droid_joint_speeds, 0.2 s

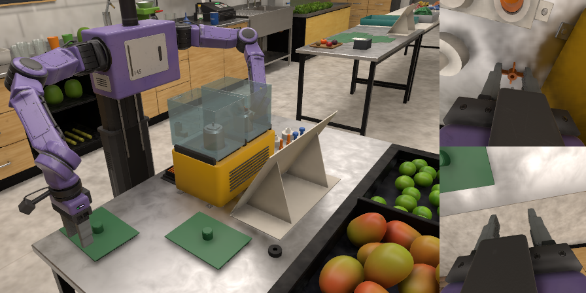R joints 104 63 44 57 -43 -79 -81, 519 -594 146, 1 0 -100, 100 0 1, 54. L joints 85 47 56 93 -80 -61 67, 477 259 8, 0 -1 -100, 3 -100 1, 39. Torso joints 788. Base. Camera 1238 -884 718, -58 68 -45, 77 64 -4

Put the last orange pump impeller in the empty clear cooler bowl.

[0.00, 0.00, 0.00, 0.00, 0.00, 0.00, 0.00, 0.43, 0.02, 0.01, 0.00, 0.03, 0.01, -0.02, 0.01, 1.00, 0.000, 0.000, 0.000, 0.00]
